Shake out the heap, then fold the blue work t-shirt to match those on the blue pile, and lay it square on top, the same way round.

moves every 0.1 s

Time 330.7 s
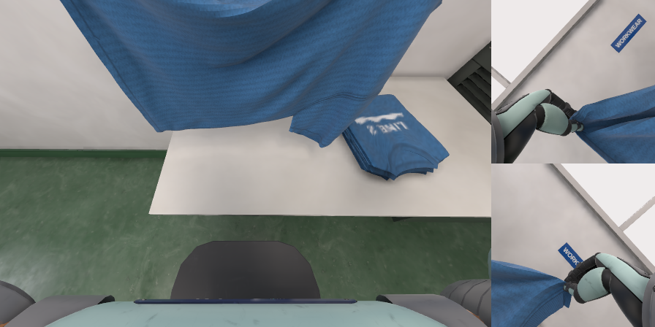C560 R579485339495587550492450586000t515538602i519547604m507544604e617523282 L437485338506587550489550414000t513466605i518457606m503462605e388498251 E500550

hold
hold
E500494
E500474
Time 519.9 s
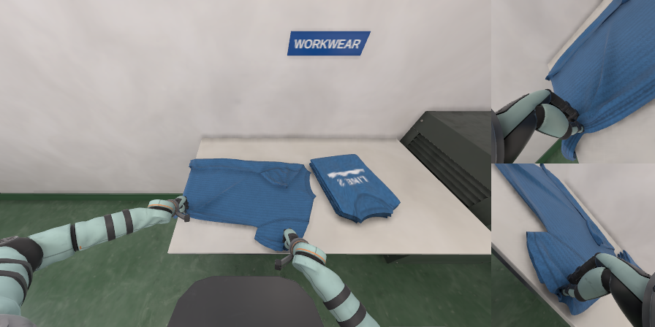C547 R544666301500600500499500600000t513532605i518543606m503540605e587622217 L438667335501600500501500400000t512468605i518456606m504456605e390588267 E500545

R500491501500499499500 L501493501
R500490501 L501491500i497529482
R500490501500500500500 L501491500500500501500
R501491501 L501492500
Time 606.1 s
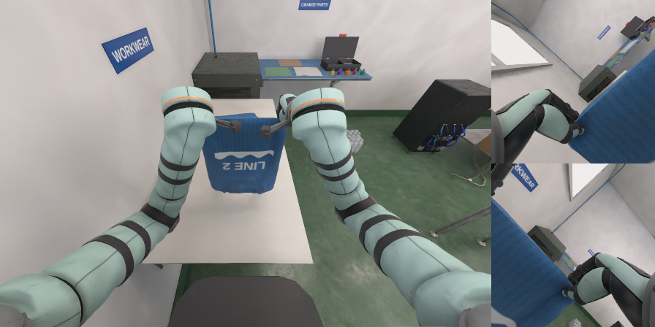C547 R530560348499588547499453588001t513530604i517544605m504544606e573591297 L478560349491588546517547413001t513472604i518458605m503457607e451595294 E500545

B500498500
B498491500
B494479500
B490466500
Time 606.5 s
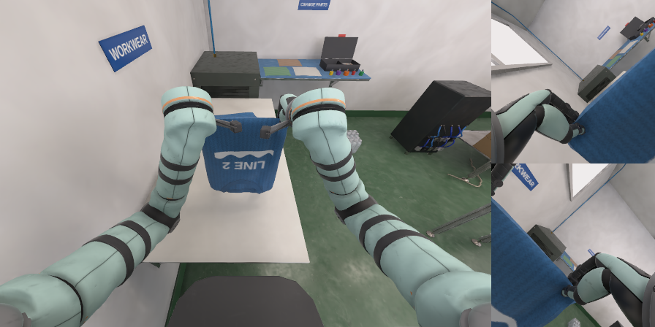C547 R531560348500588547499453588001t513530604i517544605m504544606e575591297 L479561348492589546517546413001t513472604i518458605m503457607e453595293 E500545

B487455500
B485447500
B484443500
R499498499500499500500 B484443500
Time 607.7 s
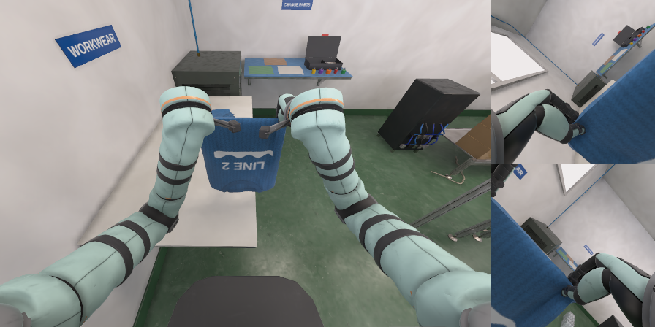C547 R530560348499588547498453588001t513530604i517544605m504544606e575591297 L478561349492589546517546413001t513472604i518458605m503457607e452596294 E500545

B501484516
B500479521
B500474526
B501469531
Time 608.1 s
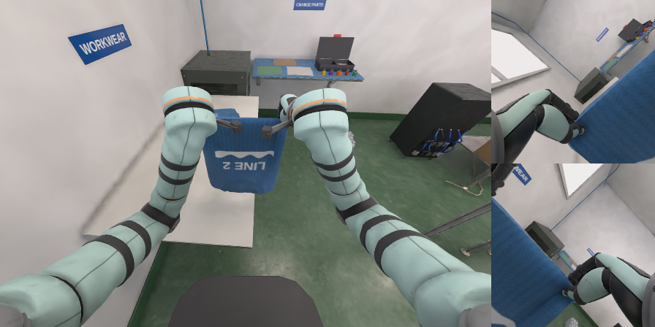C547 R530560348499588547499453588001t513530604i517544605m504544606e573591297 L478560349491588546517547413001t513472604i518458605m503457607e451595294 E500545

B502464536
B502460540
B502456543
B502452547
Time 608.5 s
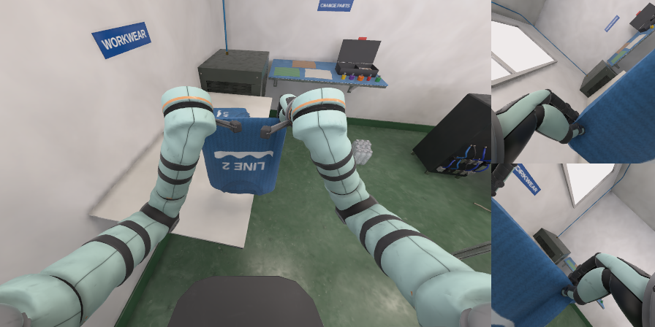C547 R530560348499588547498453588001t514530604i517544605m504544606e575591297 L478560349491588546517547413001t512472604i518458605m503457607e452595294 E500545

B503448552
B503445555
B503442558
B504438561
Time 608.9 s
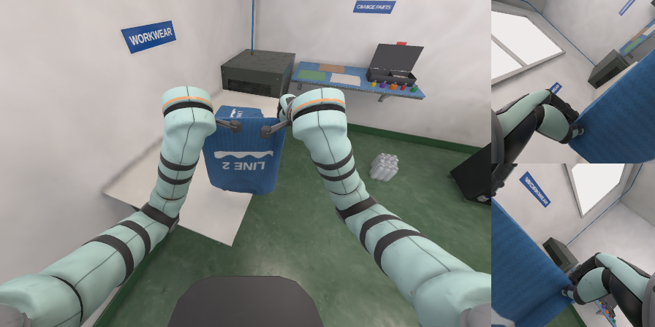C547 R530560349499588547498453588001t514531604i517545605m504544605e574591298 L478560349491588546517547413001t512471604i518458605m503457607e451595294 E500545

B504435564
B504434566
B504432567
B505430569
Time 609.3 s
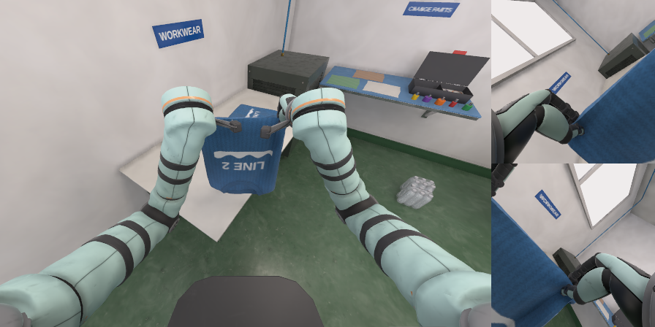C547 R530560349499588547498453588001t515531604i517545605m504544605e572591296 L478560349491588546517547413001t511472604i518459605m503457607e449595296 E500545

B505429570
B505428571
B505428572
B505428572
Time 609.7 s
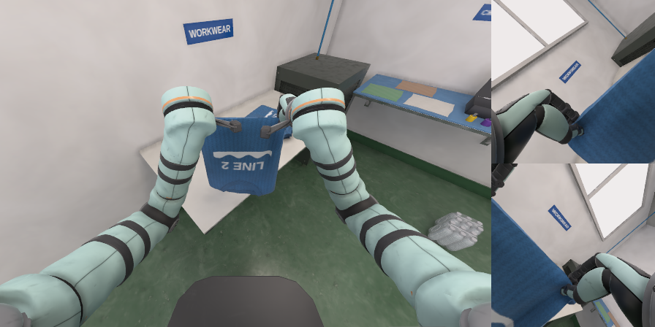C547 R530560349499588547499453588001t516531604i517545605m504543605e574591298 L478560349491588546517547413001t510471604i518459605m503456607e451595294 E500545

B505428572
B505428571
Li495529481 B505428571
B505430569
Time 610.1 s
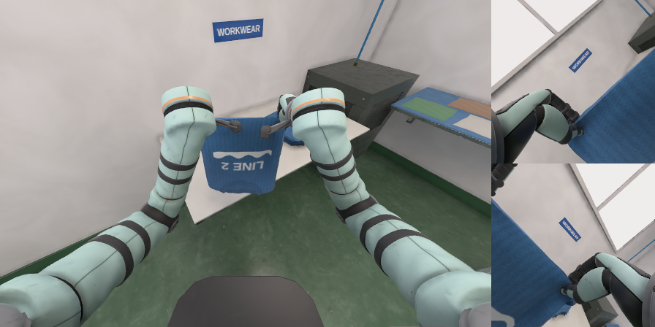C547 R530560349499588547499453588000t516531604i517545605m504543605e574591298 L478560349491588546517547413001t510471604i518459605m503456607e451595294 E500545

B505432567
Lt510457473m502521487 B504434566
Li495528481 B504436564
L498498499 B504439561
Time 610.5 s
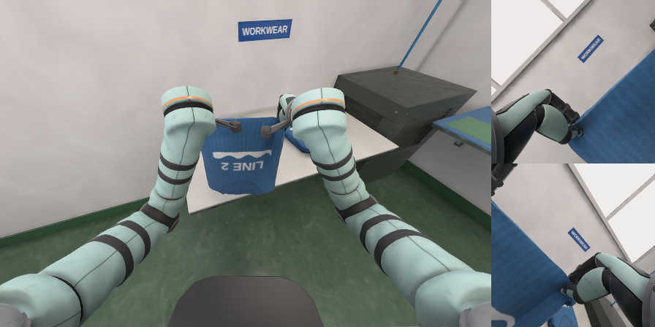C547 R530560349499588547499453588000t517531604i517545605m504542605e573591298 L478560349491588546517547413001t509472604i518460605m503456608e451595294 E500545

Lm502521487 B503442558
B503444554
Ri498471482 B503448551
B503452548
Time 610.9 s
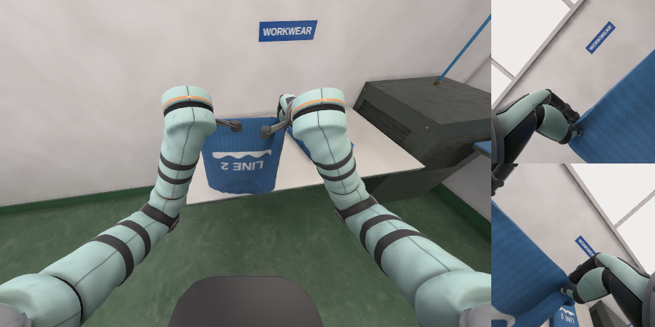C547 R530560349499588547499453588000t517531604i517545606m504542605e572591296 L478560349491588546517547413001t508471604i518461605m503456608e449595295 E500545

B502456543
B501460539
B501465535
B501469531
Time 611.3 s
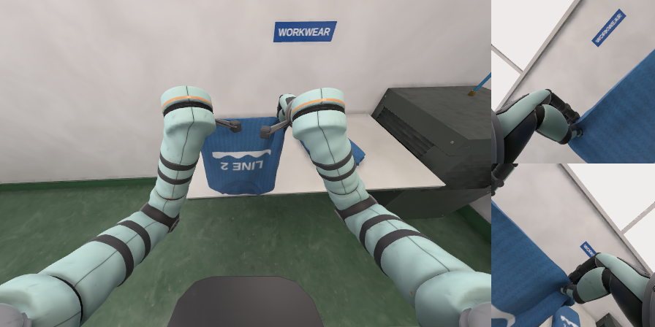C547 R529560348499588547499453588000t517531604i517545606m504542605e572591297 L478560349491588546517547413000t508471604i518461605m503456608e450595294 E500545

B501474526
R498498499 B501479521
Rm500486492 B501484516
B500489511
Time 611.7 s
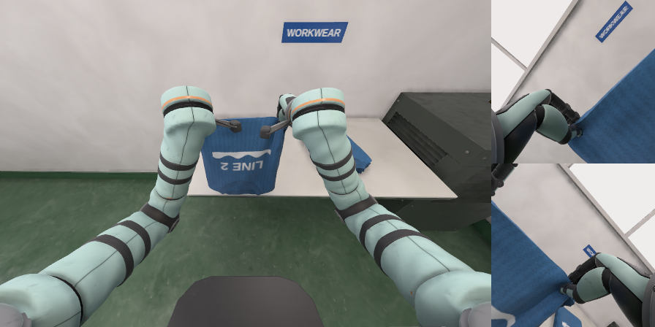C547 R529560348499588547499453588000t518531604i517545606m504542605e573591297 L478560349491588546517547413000t508471604i518461605m503456608e450595294 E500545

B500494506
Rt502541472 B500497502
B499494501
B499488501
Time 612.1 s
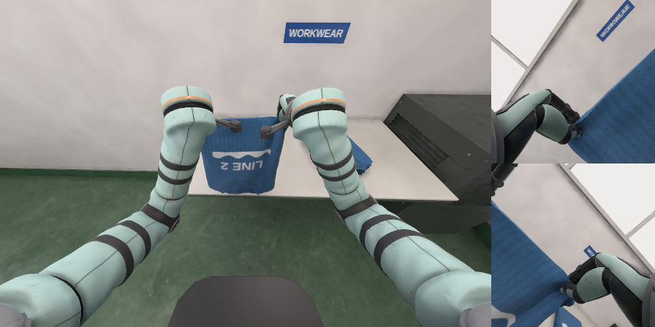C547 R530560348499588547498453588000t518531604i517545606m504541605e575591297 L478560349491588546517547413000t507471604i518461605m503456608e452595294 E500545

B498482502
B497475503
B497468504
B497462505
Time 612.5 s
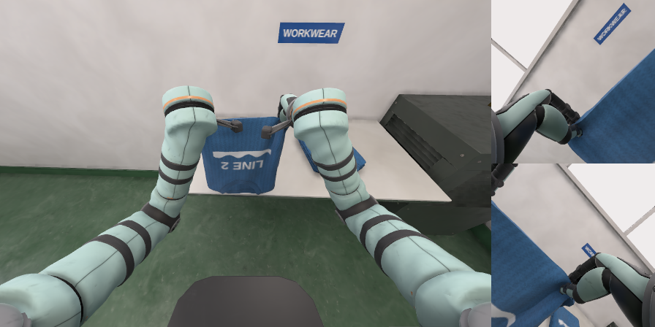C547 R530560348499588547498453588000t518531604i517545606m504541605e573591297 L479560349491588546517547413000t507471604i518461605m503456608e450595294 E500545

B496456506
B495451507
B495446508
B495442508
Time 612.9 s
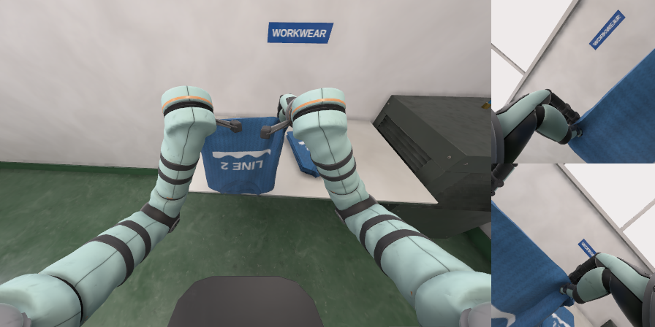C547 R530560348499588547498453588000t518531604i517545606m504541605e575591297 L478560349491588546517547413000t507471604i518461605m503456608e452595294 E500545

B494439508
B494435509
B494432509
B494431509
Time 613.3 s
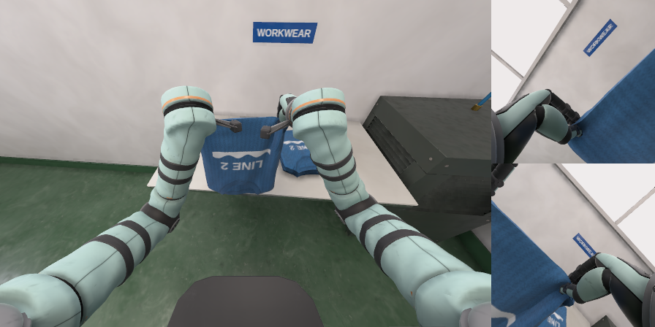C547 R530560348499588547498453588000t518531604i517545606m504541605e570591298 L478560349491588546517547413000t507471604i518461605m503456608e448595294 E500545

B494430509
B494429509
B493430510
B493430510
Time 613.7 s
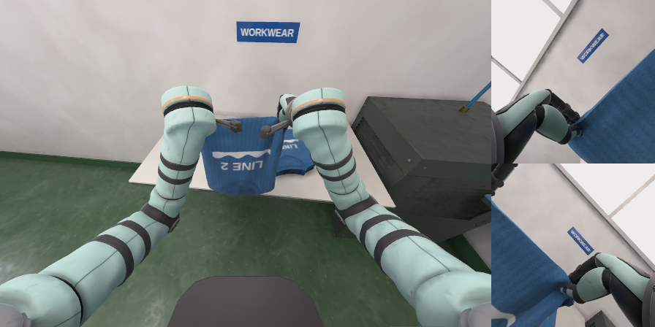C547 R530560348499588547498453588000t518531604i517545606m504541605e570591297 L478560349491588546517547413000t507471604i518461604m503456608e447595294 E500545

B494432509
B494434509
B494437508
B495440508
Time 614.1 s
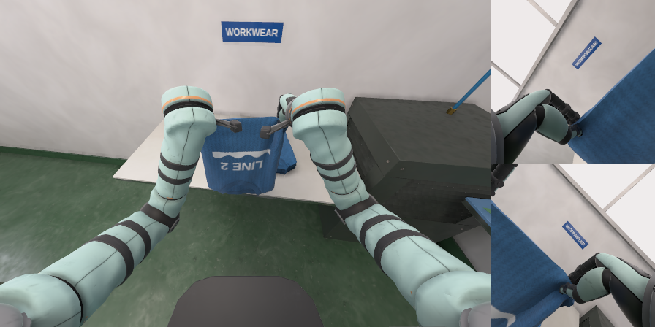C547 R530560348499588547499453588000t518531604i517545606m504541605e570591298 L478560349491588546517547413000t507471604i518461604m503456608e447595294 E500545

B495444508
Li495527481 B495449507
B496454506
B497459505
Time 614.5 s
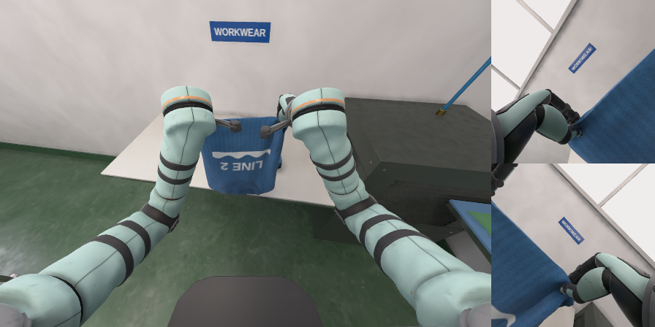C547 R529560348499588547499453588000t518531604i517545606m504541605e573591298 L478560349491588546517547413000t507471604i518461604m503456608e450595294 E500545

Lt512457473 B497465505
B497471504
Ri497470481 B498478503
B498485502
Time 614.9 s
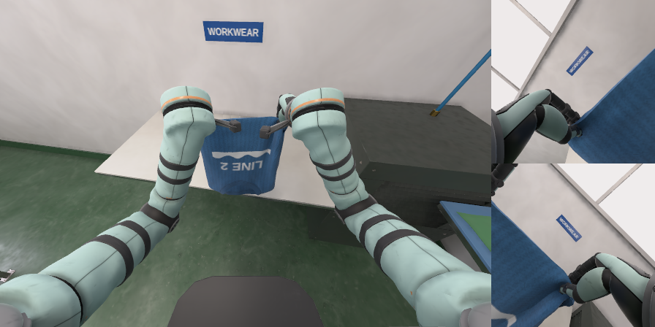C547 R529560348499588547499453588000t518531604i518545606m504541605e571591298 L478560349491588546517547413000t507471604i518461604m503456608e449595294 E500545

B499491501
hold
hold
hold
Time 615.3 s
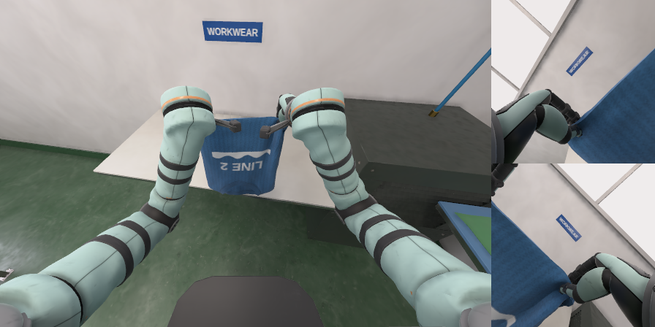C547 R529560348499588547498453588000t518531604i518545606m504541605e573591298 L478560349491588546517547413000t507471604i518461604m503456608e451595294 E500545

hold
hold
hold
hold
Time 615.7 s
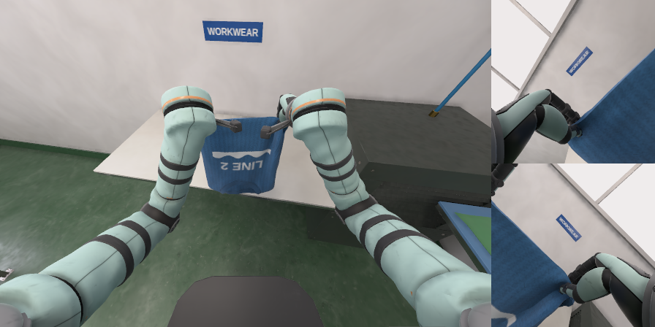C547 R530560348499588547498453588000t518531604i518545606m504541605e574591297 L478560349491588546517547413000t507471604i518461604m503456608e451595294 E500545

hold
hold
hold
hold
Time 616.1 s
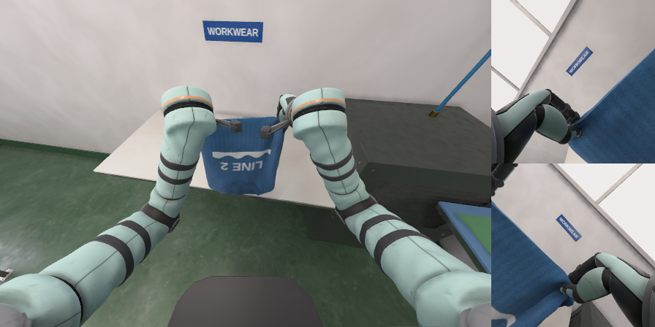C547 R530560348499588547498453588000t518531604i518545606m504541605e574591297 L478560349491588546517547413000t507471604i518461604m503456608e451595294 E500545

hold
hold
hold
hold
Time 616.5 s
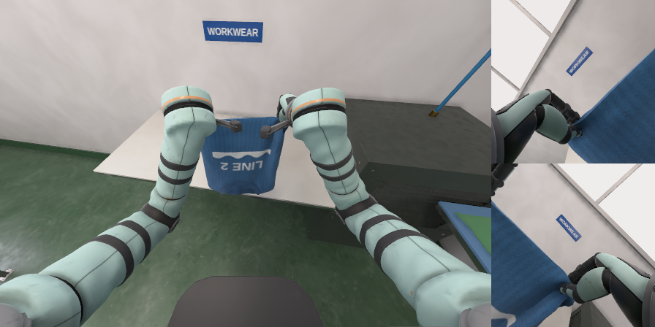C547 R530560348499588547498453588000t518531604i518545606m504541605e574591297 L478560349491588546517547413000t507471604i518461604m503456608e451595294 E500545

hold
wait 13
R500500493 L500500493
R500502487 L500502487
R501504482500501500500 L501505481500501500500
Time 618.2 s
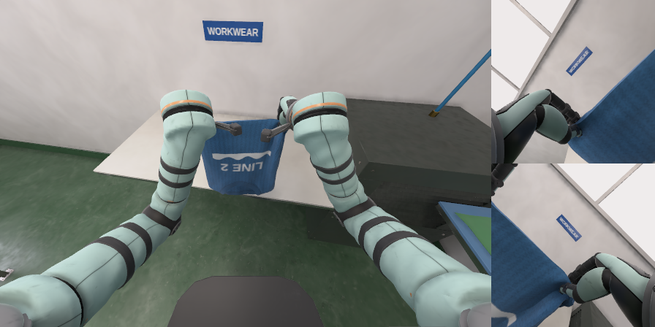C547 R530561346499588547498453588000t518531604i518545606m504541605e573593296 L478561346491588546517547413000t507471604i518461604m503455608e453597292 E500545

R501507478 L501507478
R501510478500501500500 L501509478500501500500
R501511480499502499500 L501511480
R501513482498501499500 L502513481498500500500
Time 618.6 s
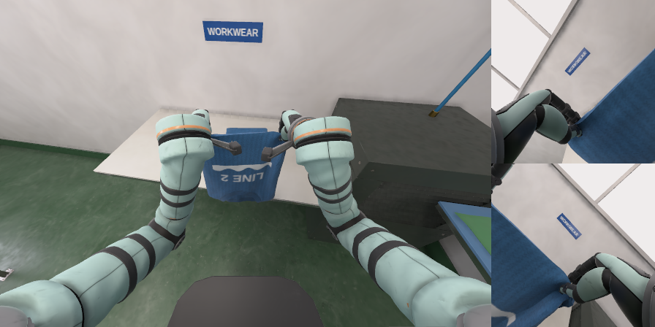C547 R530565337500588547500453588000t518531604i518545606m504541605e568600291 L479566338492588546515547413000t507471604i518461604m503455608e455603286 E500545

R501515483497500500500e499514486 L501515482497500500500e502513485
R502517484497500500500 L502518484497500500500
R502519485497500500500 L502519485497500499500
R501520487496500500500 L501520488497500499500
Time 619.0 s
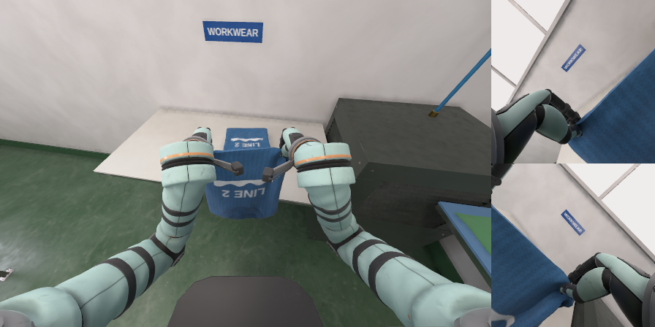C547 R531574330500590544500456590000t518531604i518545606m504541605e570607284 L480574331493590543516544411000t507471604i518461604m503456608e455610279 E500545

R501520490496500500500 L500520491496500500500
R500521494497500500500t502542472 L500521494496500500500
R500521497497500500500e521503493 L500521496497500499500e484508491
R500521497496500500500e520502493 L500521497497500499500e482507492
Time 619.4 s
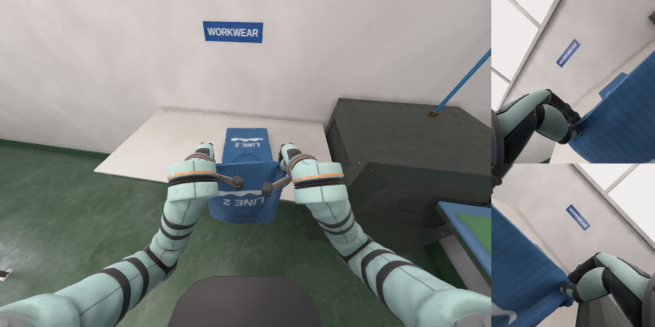C547 R531583328500592540500460592000t519531604i518545606m504541605e576610279 L480583328493592539516540410000t507471604i518461604m503456608e450614273 E500545

R500522497496500500500e519501492 L499521497496500499500e483506491
R500522497497500500500 L499522497496500499500
R500522497497500501500 L499523497497500499500
R500522497496500501500 L499522497497500500500
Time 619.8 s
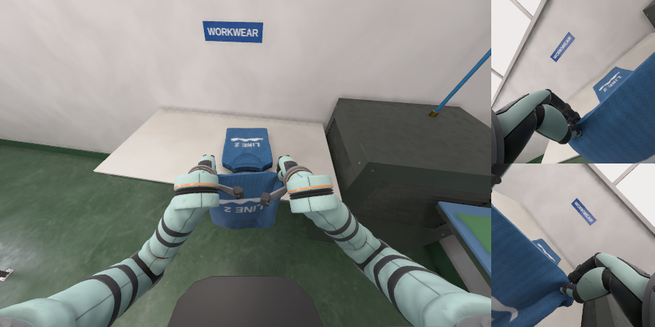C547 R532593327501594535500465594000t519531604i518545606m504541605e585611275 L480593327494594534517535408000t507471604i518461604m503456608e442617269 E500545

R500522498496500500500 L500522498497501500500
R500523499497500500500e517498494 L500523499497501499500
R500523499497500500500e517496495 L499523499496500499500
R501523499497500500500e514498495 L499523499496500499500
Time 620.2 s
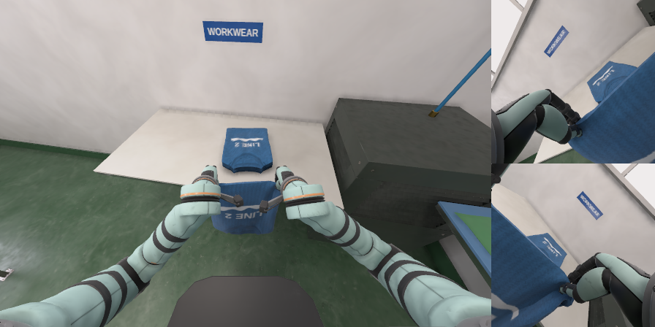C547 R532604327501595530501470595000t519531604i518545606m504541605e591610272 L480604327495595530516530406000t507471604i518461604m503456608e435618265 E500545

R500522499497500501500e512499494 L500522499497500499500e484499496
R500522499497500501500e510499494 L500522499498500499500e484498497
R500521500497500500500e509498495 L499522499497500500500e486498497
R500523500497500500500e508498496 L499523500497500500500
